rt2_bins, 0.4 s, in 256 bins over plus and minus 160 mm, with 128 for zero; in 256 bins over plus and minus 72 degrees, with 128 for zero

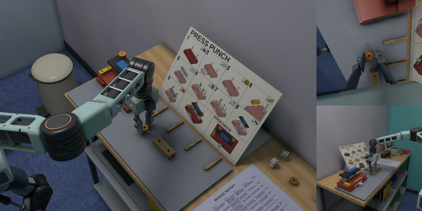R 564 -84 38, 1 0 -100, 98 19 0, 28. Base. Camera 210 -821 1117, 31 56 -76, 87 -49 0

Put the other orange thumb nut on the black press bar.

0 128 128 141 127 128 128 210 128 128 128
